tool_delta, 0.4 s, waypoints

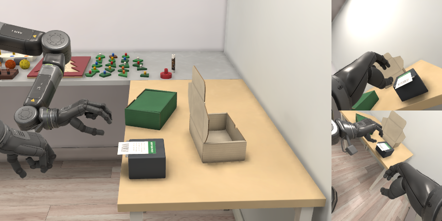R -316 503 793, -3 98 19, 84 -7 53, 31, tips 14 24 124, 23 70 125, 6 70 125, -10 40 66, -22 39 60. L -181 506 1039, 85 53 6, -53 85 -4, 32, tips 15 -24 124, 24 -70 125, 6 -70 125, -10 -40 66, -21 -39 60. Base. Camera 1455, 0 40 92, 100 -1 0

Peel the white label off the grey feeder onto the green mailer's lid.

R501503500500500500501t500500500i500500500m500500500r500500500l500500500 L498500502500500500501t500500500i500500500m500500500r499500499l500500500 B498493499
